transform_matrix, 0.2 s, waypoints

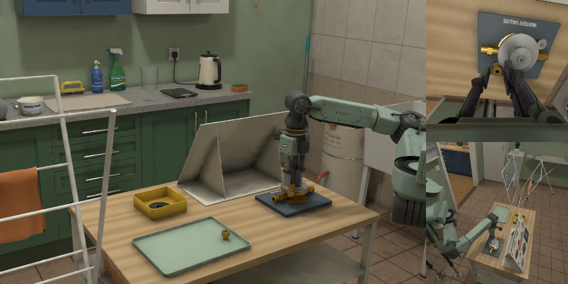R 612 -141 103, 0 0 -100, -32 -95 0, 28. Base. Camera 95 1178 681, 50 -81 -31, -85 -53 3
matrix: 0.949 -0.316 -0.001 0.612 -0.316 -0.949 0.001 -0.141 -0.001 -0.001 -1.000 0.103; gripper: 0.028
base: 0.000 0.000 0.000

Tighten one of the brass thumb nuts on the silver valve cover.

matrix: 0.985 0.170 -0.002 0.612 0.170 -0.985 -0.001 -0.141 -0.002 0.000 -1.000 0.104
